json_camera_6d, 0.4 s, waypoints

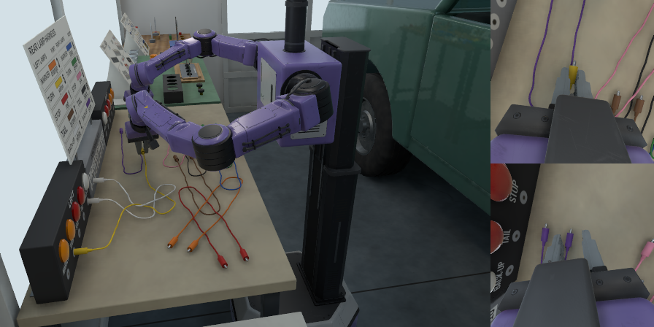R -416 -183 1572, -29 59 76, 81 -27 52, 32. L -338 -49 1347, -19 55 81, 92 -18 34, 12. Base. Camera 626, 0 -89 -46
{"right": {"position": [-0.416, -0.183, 1.572], "rotation": [-0.513, -0.760, 0.398, 0.809, -0.274, 0.520], "gripper": 0.032}, "left": {"position": [-0.338, -0.049, 1.347], "rotation": [-0.339, -0.812, 0.475, 0.921, -0.183, 0.344], "gripper": 0.012}, "base": [0.000, 0.000, 0.000]}

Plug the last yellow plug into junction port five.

{"right": {"position": [-0.426, -0.176, 1.565], "rotation": [-0.451, -0.784, 0.428, 0.854, -0.239, 0.462], "gripper": 0.032}, "left": {"position": [-0.354, -0.063, 1.312], "rotation": [-0.674, -0.694, 0.252, 0.628, -0.359, 0.691], "gripper": 0.000}, "base": [0.000, 0.000, -0.001]}
